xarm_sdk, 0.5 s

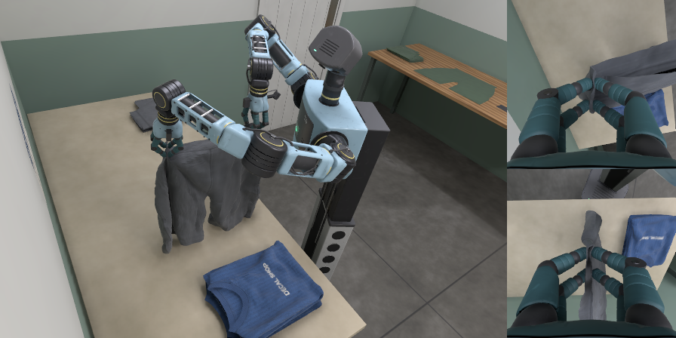R 288 -31 458, -1 2 -100, -47 88 2, 0, tips 18 -9 128, 19 7 127, -19 7 128, -19 -8 128. L 574 124 458, 9 -19 -98, -98 -18 -6, 0, tips 19 9 128, 19 -6 127, -19 -8 128, -19 7 128. Base. Camera 446 1020 1148, -13 -76 -64, -99 7 12
right.set_servo_cartesian([287.7, -31.4, 457.8, 179.0, 0.1, -151.9])
right.set_gripper_position(0)
right.move_thumb(18.1, -8.9, 128.0)
right.move_index(18.6, 6.9, 127.1)
right.move_middle(-18.6, 7.2, 128.1)
right.move_ring(-18.6, -7.7, 128.1)
left.set_servo_cartesian([573.9, 123.8, 457.5, -176.5, -11.6, -80.4])
left.set_gripper_position(0)
left.move_thumb(18.7, 8.8, 128.0)
left.move_index(18.6, -5.8, 126.7)
left.move_middle(-18.6, -7.7, 127.9)
left.move_ring(-18.6, 7.1, 127.7)
base.move(0.0, 0.0, 0.0)

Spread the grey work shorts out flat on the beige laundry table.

right.set_servo_cartesian([310.3, -76.5, 400.6, 176.7, -0.1, -151.5])
right.move_thumb(18.2, 15.7, 112.5)
right.move_index(18.6, -27.5, 99.3)
right.move_middle(-18.6, -29.1, 98.2)
right.move_ring(-18.6, 29.1, 98.0)
left.set_servo_cartesian([599.0, 79.2, 401.9, -174.6, -18.9, -78.2])
left.move_thumb(18.4, -16.5, 112.0)
left.move_index(18.6, 28.0, 99.7)
left.move_middle(-18.6, 27.7, 99.3)
left.move_ring(-18.6, -28.8, 98.5)
